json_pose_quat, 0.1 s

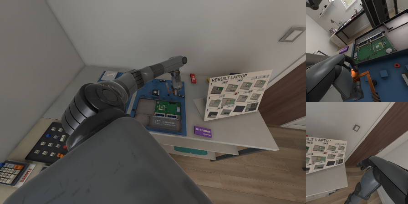R 582 -241 430, 0 0 -100, 100 0 0, 96, tips 17 -13 122, 29 106 123, 6 107 125, -18 107 121. L 569 326 57, 3 0 -100, 42 91 1, 16, tips 17 -23 108, 26 -67 109, 6 -45 63, -13 -42 57. Base. Head 48 55. Camera 99 54 661, 39 43 -82, 74 -68 0
{"right": {"position": [0.582, -0.241, 0.430], "rotation": [0.000, -0.707, -0.707, 0.000], "gripper": 0.096, "thumb": [0.017, -0.013, 0.122], "index": [0.029, 0.106, 0.123], "middle": [0.006, 0.107, 0.125], "ring": [-0.018, 0.107, 0.121]}, "left": {"position": [0.569, 0.326, 0.057], "rotation": [0.015, 0.214, 0.977, 0.004], "gripper": 0.016, "thumb": [0.017, -0.023, 0.108], "index": [0.026, -0.067, 0.109], "middle": [0.006, -0.045, 0.063], "ring": [-0.013, -0.042, 0.057]}, "base": [0.000, 0.000, 0.000], "head": [0.829, 0.954]}

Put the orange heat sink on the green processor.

{"right": {"position": [0.582, -0.242, 0.430]}, "left": {"position": [0.550, 0.324, 0.058], "rotation": [0.015, 0.329, 0.944, 0.002], "gripper": 0.001, "thumb": [0.018, -0.029, 0.106], "index": [0.025, -0.059, 0.106]}, "base": [0.000, 0.000, -0.001], "head": [0.828, 0.954]}
